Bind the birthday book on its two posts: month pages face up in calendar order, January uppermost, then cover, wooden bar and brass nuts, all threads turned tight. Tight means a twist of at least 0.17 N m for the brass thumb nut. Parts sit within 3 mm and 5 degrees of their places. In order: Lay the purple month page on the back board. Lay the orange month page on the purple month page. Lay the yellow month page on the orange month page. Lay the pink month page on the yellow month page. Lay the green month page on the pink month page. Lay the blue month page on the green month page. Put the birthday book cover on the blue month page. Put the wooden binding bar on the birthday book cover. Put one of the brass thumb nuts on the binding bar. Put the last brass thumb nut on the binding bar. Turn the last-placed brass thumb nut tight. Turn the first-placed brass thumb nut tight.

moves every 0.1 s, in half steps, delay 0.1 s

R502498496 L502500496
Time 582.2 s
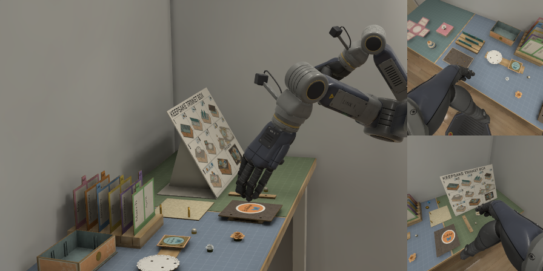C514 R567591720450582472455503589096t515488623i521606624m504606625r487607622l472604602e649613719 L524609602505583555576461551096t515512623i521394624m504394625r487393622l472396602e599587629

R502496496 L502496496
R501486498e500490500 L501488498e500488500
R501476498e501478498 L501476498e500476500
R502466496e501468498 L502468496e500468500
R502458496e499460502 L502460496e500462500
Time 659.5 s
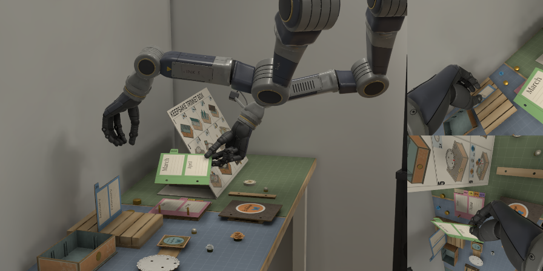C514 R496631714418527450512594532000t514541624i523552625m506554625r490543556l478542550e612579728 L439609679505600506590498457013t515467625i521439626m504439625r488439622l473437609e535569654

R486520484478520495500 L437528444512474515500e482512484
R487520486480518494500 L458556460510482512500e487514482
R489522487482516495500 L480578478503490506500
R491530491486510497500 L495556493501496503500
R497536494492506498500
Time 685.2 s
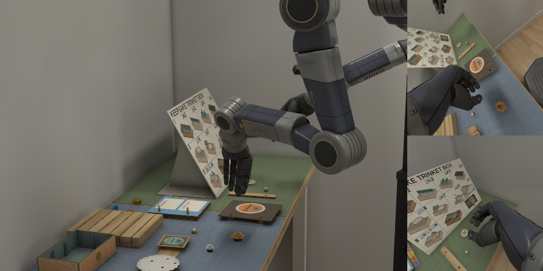C514 R551619759436577496495501600015t516532624i524562625m507562625r490540566l479539560e658553733 L523640668493600495471493405013t515467624i521439625m504440625r487438622l473437609e566592589

L581498518511506483500e533490493
L563494513509504487500e527492496
L545494510506504489500e519494499
L529496506504502493500
L513498500
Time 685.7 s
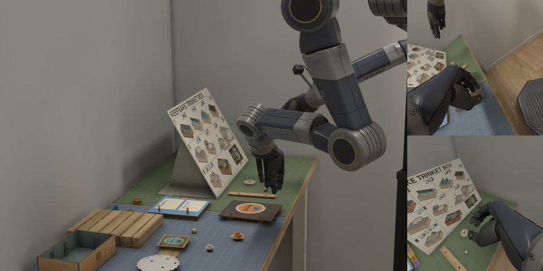C514 R551619760436577496495501600015t516532624i524562625m507562625r490540566l479539560e658553733 L541639673507600502466504406013t515467624i521439625m504440625r487438622l473437609e573590588

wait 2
L499498497
hold
Lt500501500
Lt500510502i501487502m500494501r500499500
Lt499532502i501463499m500477502r500487502l498494501
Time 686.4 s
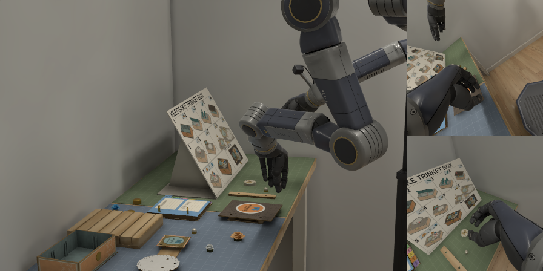C514 R551619760436577496495501600015t516532624i524562625m507562625r490540566l479539560e658553733 L542639674508600503466505406018t515470625i521436626m504438625r487438622l473437609e573590588

Lt499552493i500445488m500450494r499467500l496475499
Lt499552484i499452484m500446487r500443488l495458491
Lt500537481m500458483r501448482l498454480
Lt500519486i500485490l500465477
Lt501507493m500490493r501488492l501482484
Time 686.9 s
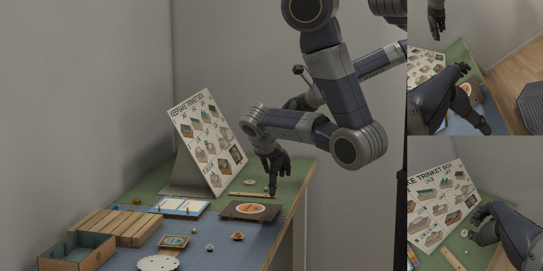C514 R551619760436577496495501600015t516532624i524562625m507562625r490540566l479539560e658553733 L542639674508600503466505406096t514534609i521374610m504373611r488374608l469383592e573590588

Lr500495496l501493492
Lt501501499i500499499l501497497 B501499500
B509496500
B522491500
B535486500
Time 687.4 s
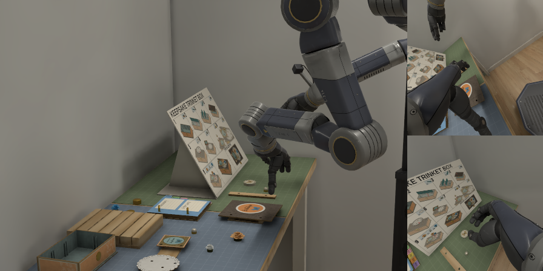C514 R549618762436576497495500600015t516532624i524562625m507562625r490540566l479539560e656553737 L541639676507600503466506406096t515536606i521370607m504369608r488369604l470376585e571590592

B543482500
L493504510 B545481500
B541483500
B532487500
B518493500
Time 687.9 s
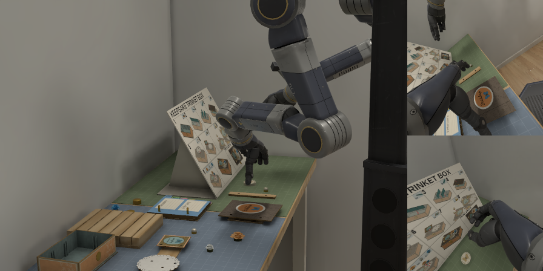C514 R536620786436577496495501600015t516532624i524562625m507562625r490540566l479539560e644553758 L527640700508600502466504406096t515536606i521370607m504369608r488369604l470376585e559590613

hold
hold
hold
hold
hold
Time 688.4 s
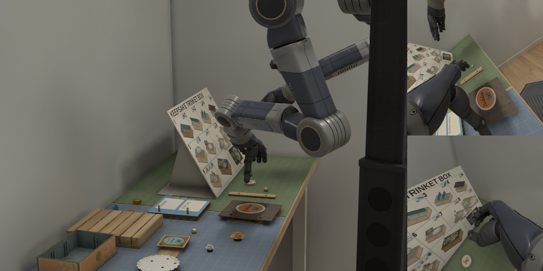C514 R537619784436576496495500600015t516532624i524562625m507562625r490540566l479539560e643553758 L528639698507600503466505406096t515536606i521370607m504369608r488369604l470376585e558590614

hold
hold
hold
hold
hold
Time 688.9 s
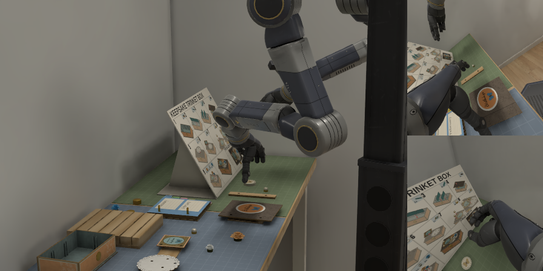C514 R536619785436577496495501600015t516532624i524562625m507562625r490540566l479539560e643553759 L527639700507600503466505406096t515536606i521370607m504369608r488369604l470376585e558590614

R499502497 L498504499
R498516499e499516502 L498516499e497518501
R498532499e499534502 L501532498e500536500
R501544498e500544500 L501544498e500544500
R502546496e500546496 L501548498e500542500
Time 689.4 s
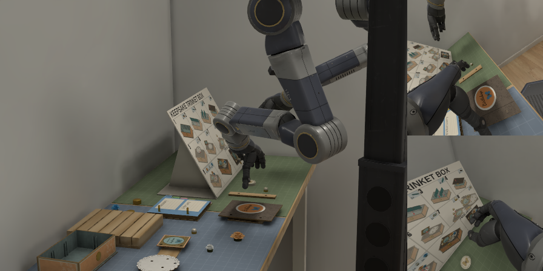C514 R536626786436577496495501600015t516532624i524562625m507562625r490540566l479539560e643560759 L527646700508600503466505406096t515536606i521370607m504369608r488369604l470376585e558596614

R502546496e500546496 L500546496e500540500
R501536498e500540500 L500538496e500540500
R499522497e502526505 L501522498e500536500
R499506497
hold
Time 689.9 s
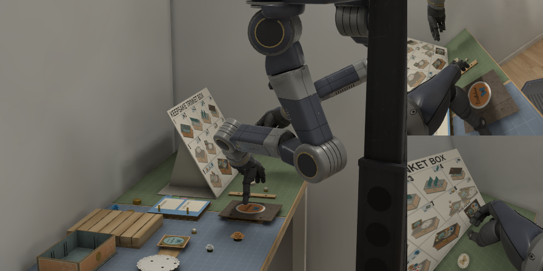C514 R536635786436577496495501600015t516532624i524562625m507562625r490540566l479539560e643569759 L527654700508600503466505406096t515536606i521370607m504369608r488369604l470376585e558605614

hold
hold
hold
L498528499t500499501i500501501m500501500r500502502l500500499
L497554501t500496503i500503502m500502501
L499552502t500498502i500501501m500501501l500499499
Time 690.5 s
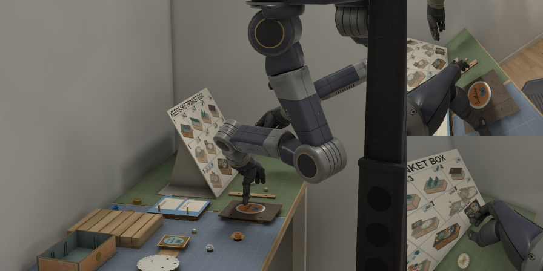C514 R536635786436577496495501600015t516532624i524562625m507562625r490540566l479539560e643568759 L527659700508600502466505406096t515536607i521371607m504370608r488370605l470377586e557605615

L500538500t500496503i500502501m500502501
L502530496t500501500i500499500m500500501
L500524496t500502499
hold
L499502497t500501499i500501500
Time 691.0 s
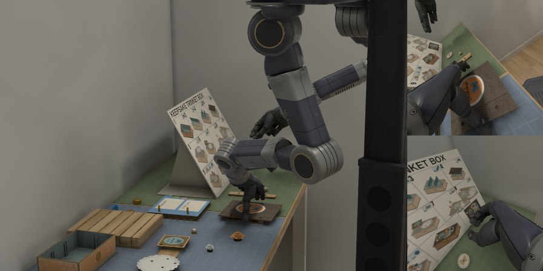C514 R536635786436577496495501600015t516532624i524562625m507562625r490540566l479539560e643568759 L527668700508600503466505406096t515534608i521371608m504371610r488371606l470376584e556606615

Li500501500
hold
hold
hold
L501500498
L500500500
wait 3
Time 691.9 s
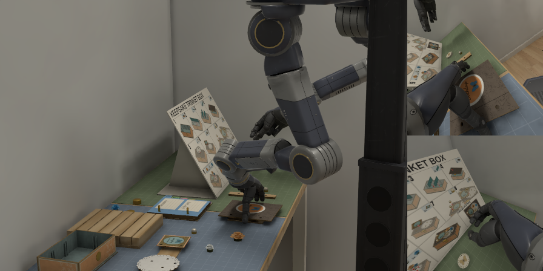C514 R536635786436577496495501600015t516532624i524562625m507562625r490540566l479539560e643568759 L527668701508600503466505406096t515535608i521372608m504371610r488371606l470376584e556606615

Lt500493506i500508506m500510507r500508507l502507508
Lt500488510i500511510m500513510r500512510l502511511
Lt500491508i500511509m500513509r500513509l502511511
Lt500502498i500505503m500509506r500513508l501511509
Lt500495502m501501499r500502501l500502502
Lt499484508i500506502m501500498r500502500
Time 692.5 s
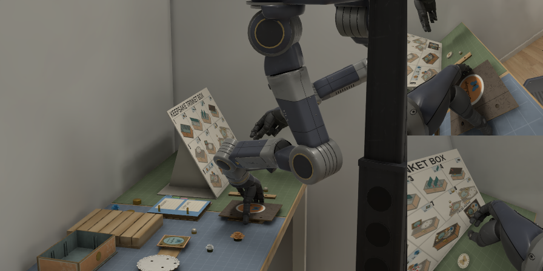C514 R536635786436577496495501600015t516532624i524562625m507562625r490540566l479539560e643568759 L527668701507600503466505406096t516532611i521382617m504384620r488384617l472390599e556606615

Lt500474512i500509503m500501498r500499499
Lm500504500r500502501
Lt499476509i500514506m500508503l500502502
Lt499477508i500517507m500510504r501505502l500503502
hold
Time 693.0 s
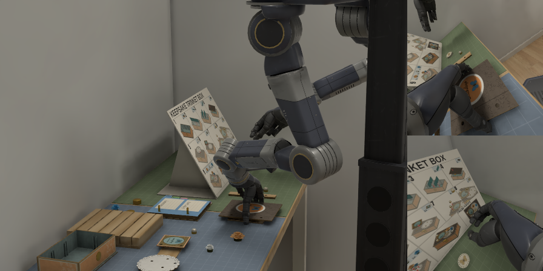C514 R536635786436577496495501600015t516532624i524562625m507562625r490540566l479539560e643568759 L527668700507600502466504406096t516525616i521381616m504382618r487381615l472389598e555606615

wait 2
L501500498t498481507i500513506m500507502
L501498498t498484506i500512505r500503501
L501496498t497487505i500511505m500507502
L501494498t497489504m500506502
L501490498t498490503
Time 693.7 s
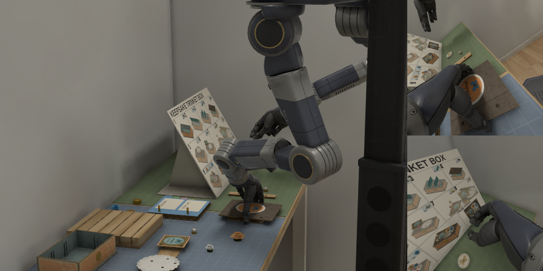C514 R536635786436577496495501600015t516532624i524562625m507562625r490540566l479539560e643568759 L527667700508600502466505406096t515525617i521381617m504382619r488381615l472391599e556606615

L501486498t498491503i500511504m500506501
L499482497
L499474497t497493502
L501464498t497494502i500511505
L501456498
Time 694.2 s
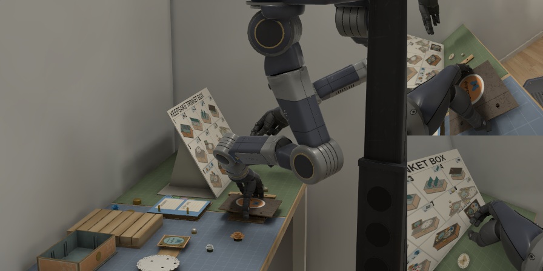C514 R536635786436577496495501600015t516532624i524562625m507562625r490540566l479539560e643568759 L527662701507600503466505406096t516523617i521381616m504381619r488381614l472391599e556606614

L488442501t496495502
L471432508500498500500
L442452517
L415480525500498500500
L402498528500496500500
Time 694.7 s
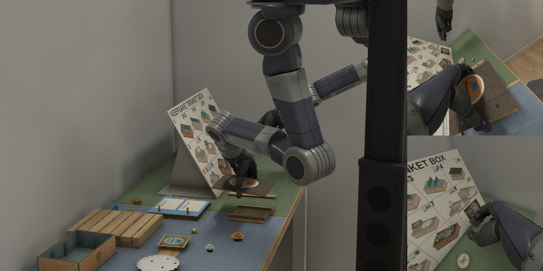C514 R536635786436577496495501600015t516532624i524562625m507562625r490540566l479539560e643568759 L517649704507600503467505406096t515524617i521381616m504382619r488381614l472391599e544609619

L401502530
L401504530503498499500
L403504526502496501500
L410512525t498495501
L424522524500498500500
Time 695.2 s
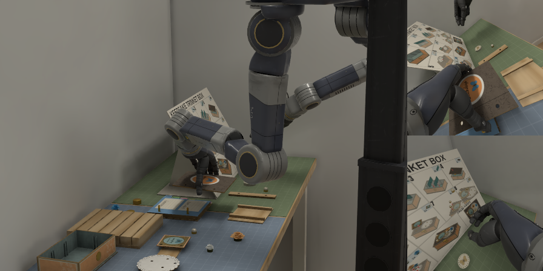C514 R536635786436577496495501600015t516532624i524562625m507562625r490540566l479539560e643568759 L490650712507600503470505405096t515524617i521381616m504382619r488381614l472391599e520608628

L452532513
L478538504502498501500e478494502
L494526499
Lt496497501m501508502r501505502
hold
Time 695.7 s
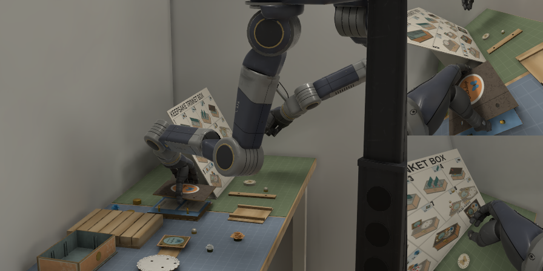C514 R536635786436577496495501600015t516532624i524562625m507562625r490540566l479539560e643568759 L480657715508600503471505404096t516523616i521380616m504381618r488380614l472391599e514607630

hold
L488506485497500496500
L475512474496500491500
L476516476496500491500
L488518485
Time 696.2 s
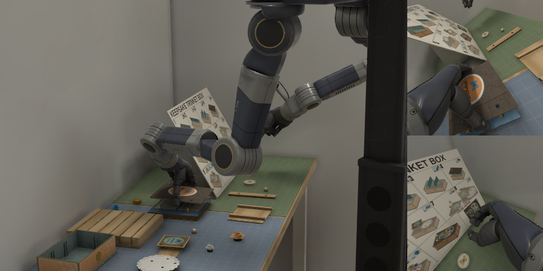C514 R536635786436577496495501600015t516532624i524562625m507562625r490540566l479539560e643568759 L477659712512599501472504404096t515523616i521381616m504381618r488380614l472391599e511606630

L496514491499500497500
L502508496
L503506499
L501506498
L499506497
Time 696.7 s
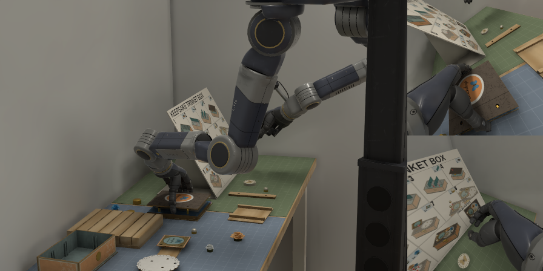C514 R536635786436577496495501600015t516532624i524562625m507562625r490540566l479539560e643568759 L476663711514599500472504404096t515523616i521381616m504381618r488380614l472391599e510606630

L501506498
L501504498
Lt498498501i499512505r500506502
hold
hold
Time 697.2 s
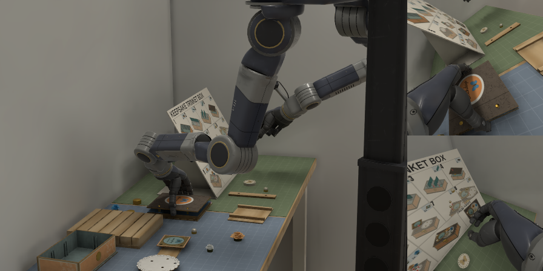C514 R536635786436577496495501600015t516532624i524562625m507562625r490540566l479539560e643568759 L476664711514599500472504404096t515524616i521381617m504382619r488381614l472391599e510606631

L500498500m500507502r500504502
L499500502
L500502500
L499502497
L500502496
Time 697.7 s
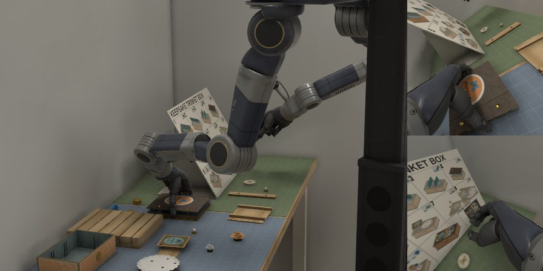C514 R536635786436577496495501600015t516532624i524562625m507562625r490540566l479539560e643568759 L476665711514599500472504404096t516525616i521381617m504382619r488381615l472391599e510606631

L503502495
L503500495
L503500495
L503500495
L503500495
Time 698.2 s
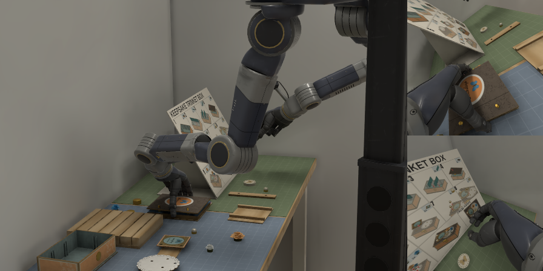C514 R536635786436577496495501600015t516532624i524562625m507562625r490540566l479539560e643568759 L476665711513599500472504404096t515525616i521381617m504382619r488381615l472391599e510606631

L502502496i501511504r501505502
L500504500
hold
hold
Lt499497501i500508504m500505502r500504502
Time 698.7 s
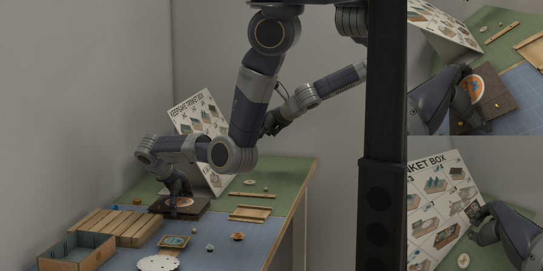C514 R536634785436577496495501600015t516532624i524562625m507562625r490540566l479539560e643568759 L476665711514599501472505404096t516525616i522381616m504382619r489381615l472391599e510606631

L500500500t499499500i500503501m500502500r500501501
Lt498501499i500499499m500499499r500499499l500499499
L501498498t498502498i500498498m500498498r500498498l500498498
L501494498t499504498i500497498m500497498r500497497l500496497
L501488498t499504497i500497497m500496497r500496497l500495497
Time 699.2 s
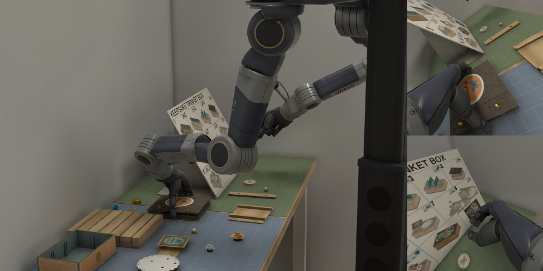C514 R536635786436577496495501600015t516532624i524562625m507562625r490540566l479539560e643568759 L476665711514599500472504404096t515527615i522378614m504379617r488378612l472389597e510606631

L499474497t500508493i500493494m500492493r500492493l499490491
L499458497l499492492
L501440498i499496497r499496496
L508428497i499499499l499496496
L538432497499500502500l499496496
